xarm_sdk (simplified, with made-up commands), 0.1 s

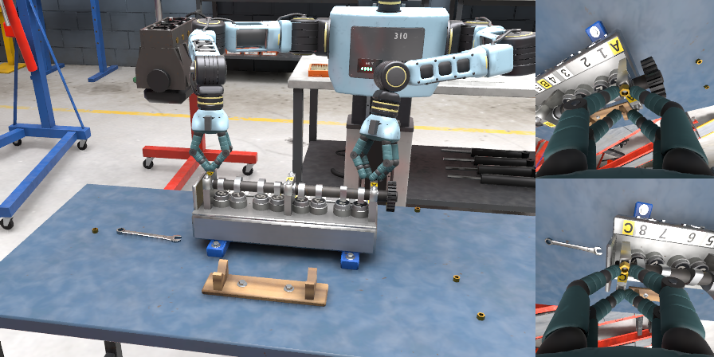R 529 -390 989, 16 0 -99, -16 99 -2, 8, tips 18 -12 130, 19 12 130, -19 5 128, -19 -6 128. L 521 -16 989, 26 -12 -96, 43 90 0, 11, tips 19 13 131, 19 -14 131, -19 -12 130, -19 12 130. Base. Camera 1728 -16 1516, -89 -18 -41, -19 98 -1
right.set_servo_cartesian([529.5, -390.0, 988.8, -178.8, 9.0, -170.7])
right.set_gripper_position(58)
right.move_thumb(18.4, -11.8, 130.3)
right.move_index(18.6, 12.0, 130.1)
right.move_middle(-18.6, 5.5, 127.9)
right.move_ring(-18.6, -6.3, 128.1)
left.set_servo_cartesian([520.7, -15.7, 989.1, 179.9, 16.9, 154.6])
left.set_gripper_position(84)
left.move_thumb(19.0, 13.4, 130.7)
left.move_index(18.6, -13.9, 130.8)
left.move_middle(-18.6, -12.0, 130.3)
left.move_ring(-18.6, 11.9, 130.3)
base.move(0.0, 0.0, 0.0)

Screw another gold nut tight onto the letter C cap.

right.set_servo_cartesian([525.9, -401.7, 990.6, -180.0, 16.8, -207.8])
right.set_gripper_position(0)
right.move_thumb(18.5, -3.9, 127.4)
right.move_index(18.6, -2.6, 123.6)
right.move_middle(-18.6, -1.2, 124.4)
right.move_ring(-18.6, 0.3, 125.2)
left.set_servo_cartesian([514.0, -23.1, 989.5, 180.0, 17.3, 118.9])
left.set_gripper_position(0)
left.move_thumb(19.0, 5.5, 128.2)
left.move_index(18.6, -0.4, 125.8)
left.move_middle(-18.6, -0.4, 125.8)
left.move_ring(-18.6, 0.2, 125.8)
base.move(0.2, -0.2, 0.0)
